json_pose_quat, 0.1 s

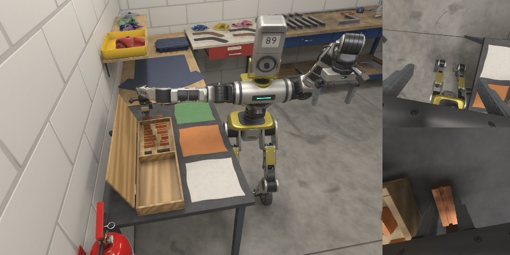R -116 -671 851, 0 0 -100, -99 -14 0, 28. L 444 139 1287, 0 0 -100, 0 -100 0, 110. Base. Camera 1197 -352 1793, -78 -2 -62, 1 100 -5
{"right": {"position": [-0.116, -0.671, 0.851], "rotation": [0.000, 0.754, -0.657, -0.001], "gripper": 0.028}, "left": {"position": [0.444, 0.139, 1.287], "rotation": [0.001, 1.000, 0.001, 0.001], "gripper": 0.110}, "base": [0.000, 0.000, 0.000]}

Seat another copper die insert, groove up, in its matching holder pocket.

{"right": {"position": [-0.116, -0.671, 0.856], "gripper": 0.000}}
